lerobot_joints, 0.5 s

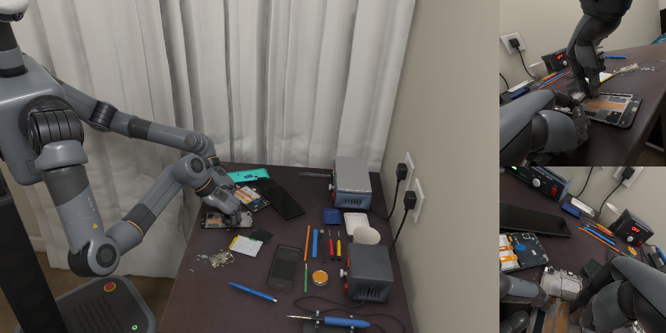R joints -10 34 -21 120 -10 -90 87, 447 -332 759, 6 4 -100, 53 -85 0, 0, tips 17 39 124, 24 53 125, 6 44 75, -13 40 67. L joints 45 2 -56 65 78 -48 -28, 475 -232 732, -28 -29 -92, -25 94 -22, 0, tips 36 -78 95, 30 -110 120, 6 -40 65, -13 -37 59. Torso joints 610. Camera -87 -1131 1620, 50 66 -57, 79 -61 0
{"right_j1.pos": -10.5, "right_j2.pos": 33.5, "right_j3.pos": -21.3, "right_j4.pos": 120.2, "right_j5.pos": -10.0, "right_j6.pos": -89.9, "right_j7.pos": 87.1, "right_grip.pos": 0, "right_thumb_x.pos": 16.7, "right_thumb_y.pos": 39.0, "right_thumb_z.pos": 124.4, "right_index_x.pos": 24.0, "right_index_y.pos": 53.2, "right_index_z.pos": 125.3, "right_middle_x.pos": 5.6, "right_middle_y.pos": 43.8, "right_middle_z.pos": 75.3, "right_ring_x.pos": -13.1, "right_ring_y.pos": 40.3, "right_ring_z.pos": 66.6, "left_j1.pos": 45.2, "left_j2.pos": 2.1, "left_j3.pos": -55.7, "left_j4.pos": 64.9, "left_j5.pos": 78.0, "left_j6.pos": -47.9, "left_j7.pos": -28.0, "left_grip.pos": 0, "left_thumb_x.pos": 35.6, "left_thumb_y.pos": -77.8, "left_thumb_z.pos": 94.6, "left_index_x.pos": 29.5, "left_index_y.pos": -110.2, "left_index_z.pos": 120.4, "left_middle_x.pos": 5.6, "left_middle_y.pos": -40.5, "left_middle_z.pos": 64.9, "left_ring_x.pos": -13.0, "left_ring_y.pos": -37.3, "left_ring_z.pos": 59.3, "t1.pos": 610.3}

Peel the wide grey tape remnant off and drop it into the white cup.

{"right_j1.pos": -10.3, "right_j2.pos": 33.6, "right_j3.pos": -21.3, "right_j4.pos": 119.6, "right_j5.pos": -9.9, "right_j6.pos": -89.7, "right_j7.pos": 87.1, "right_grip.pos": 0, "right_thumb_x.pos": 17.7, "right_thumb_y.pos": 47.0, "right_thumb_z.pos": 122.4, "right_index_x.pos": 24.0, "right_index_y.pos": 47.2, "right_index_z.pos": 123.3, "right_middle_x.pos": 5.6, "right_middle_y.pos": 43.9, "right_middle_z.pos": 70.1, "right_ring_x.pos": -13.2, "right_ring_y.pos": 40.3, "right_ring_z.pos": 62.0, "left_j1.pos": 46.0, "left_j2.pos": 1.2, "left_j3.pos": -56.6, "left_j4.pos": 62.8, "left_j5.pos": 77.3, "left_j6.pos": -48.6, "left_j7.pos": -27.2, "left_grip.pos": 0, "left_thumb_x.pos": 35.9, "left_thumb_y.pos": -77.5, "left_thumb_z.pos": 94.8, "left_index_x.pos": 28.5, "left_index_y.pos": -94.9, "left_index_z.pos": 124.6, "left_middle_x.pos": 5.6, "left_middle_y.pos": -40.5, "left_middle_z.pos": 64.9, "left_ring_x.pos": -12.9, "left_ring_y.pos": -37.1, "left_ring_z.pos": 59.2, "t1.pos": 609.6}
